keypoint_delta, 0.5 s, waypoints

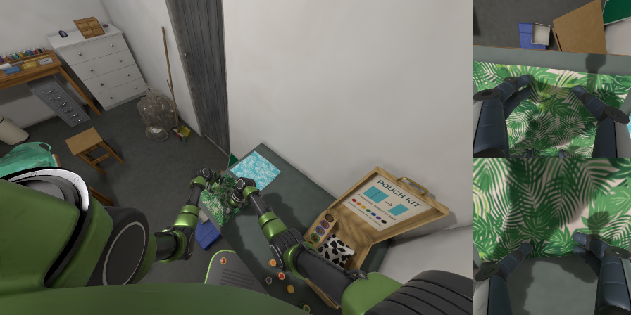R -7 959 307, 0 100 1, 76 -1 65, 65, tips 0 -41 146, 12 41 146, -12 41 147. L -134 959 454, -1 100 0, 76 1 65, 66, tips 0 42 146, 12 -41 147, -12 -41 147. Base. Camera 976, 0 82 58, 100 0 0

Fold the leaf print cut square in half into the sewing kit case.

R500502500496500497503500503t500500500i500500500m500500500 L500501500486500488514500512t500487499i500506500m500506500 B500500500
